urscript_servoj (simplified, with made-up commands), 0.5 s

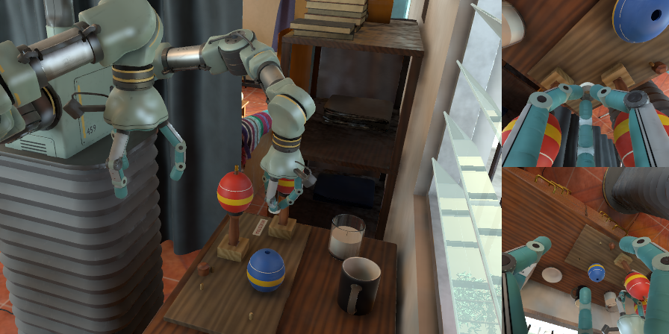R joints 122 58 -90 114 -115 136 98, 388 -301 1237, 0 0 -100, 0 100 0, 96, tips 0 -56 146, 48 28 146, -49 28 147. L joints 106 -2 -116 61 -92 99 -75, 560 -11 1061, -7 9 -99, -17 -98 -7, 13, tips 0 15 146, 11 -6 146, -13 -7 146. Torso joints 440. Base. Camera 738 -867 1570, -25 87 -44, 95 30 5
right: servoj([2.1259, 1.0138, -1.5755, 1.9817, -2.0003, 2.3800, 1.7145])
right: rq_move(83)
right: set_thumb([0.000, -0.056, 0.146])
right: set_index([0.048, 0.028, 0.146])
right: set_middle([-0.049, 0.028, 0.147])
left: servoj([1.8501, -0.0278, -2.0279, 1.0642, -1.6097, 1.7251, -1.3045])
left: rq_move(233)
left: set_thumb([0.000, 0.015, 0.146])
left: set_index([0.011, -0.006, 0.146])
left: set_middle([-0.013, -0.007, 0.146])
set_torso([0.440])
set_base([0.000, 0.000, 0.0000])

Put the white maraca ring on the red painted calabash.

right: servoj([2.1256, 1.0146, -1.5765, 1.9806, -2.0010, 2.3796, 1.7126])
right: rq_move(82)
right: set_index([0.048, 0.027, 0.146])
right: set_middle([-0.049, 0.027, 0.147])
left: servoj([2.0706, 0.0589, -1.9034, 1.3130, -1.5545, 1.7760, -0.9574])
left: rq_move(255)
left: set_thumb([0.000, 0.007, 0.142])
left: set_index([-0.002, 0.001, 0.138])
left: set_middle([0.000, 0.000, 0.139])
set_base([0.000, 0.000, 0.0003])
